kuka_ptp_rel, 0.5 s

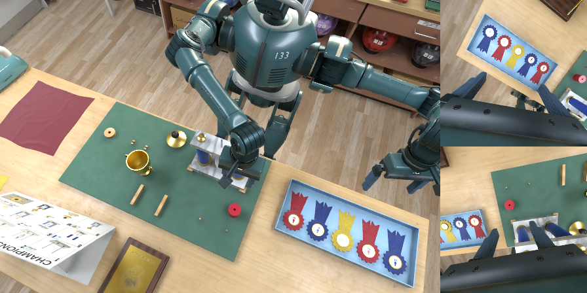R joints 121 -9 -113 56 -54 84 53, 512 81 258, 10 0 -99, 7 -100 1, 65. L joints 115 84 -83 104 -87 111 -140, 382 463 295, 20 7 -98, 34 -94 1, 110. Torso joints 404. Base. Camera 771 136 984, -41 -18 -90, -41 91 1

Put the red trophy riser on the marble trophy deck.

R: PTP_REL {A1 -11.21, A2 5.79, A3 0.17, A4 9.31, A5 -12.17, A6 -18.20, A7 -31.11}
R: GRIP(65.6)
L: PTP_REL {A1 -0.02, A2 0.03, A3 -0.01, A4 -0.03, A5 -0.01, A6 -0.03, A7 -0.05}
